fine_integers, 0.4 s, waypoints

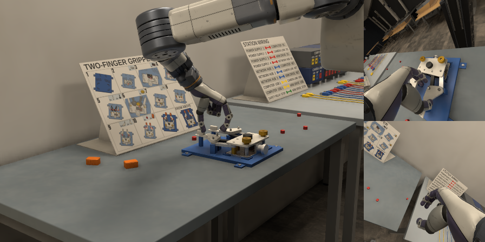R 340 -500 1130, 0 0 -100, 100 0 0, 33, tips 15 23 124, 24 71 125, 7 70 125, -10 40 66, -21 39 60. L 462 92 878, 1 0 -100, 57 82 1, 44, tips 15 -17 124, 24 -76 125, 6 -76 125, -10 -40 61, -22 -41 54. Base. Camera -419 1133 1233, 68 -70 -24, -72 -69 -2
34014,-50004,113019,-22211,-22206,-22,3274,1471,2276,12421,2377,7055,12528,657,7046,12504,-981,4046,6588,-2146,3913,5983,46195,9234,87818,9416,29906,52,4387,1474,-1733,12442,2404,-7645,12508,615,-7594,12541,-987,-3998,6118,-2168,-4066,5442,0,0,0

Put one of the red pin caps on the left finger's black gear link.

33997,-49985,113022,-22211,-22205,-23,3270,1485,2276,12426,2374,7051,12530,655,7041,12508,-986,4030,6550,-2081,3882,5926,60352,2922,88716,2888,31257,-21,4373,1491,-1715,12449,2375,-7621,12519,612,-7599,12537,-977,-4043,6580,-2134,-3889,5940,-2,12,0
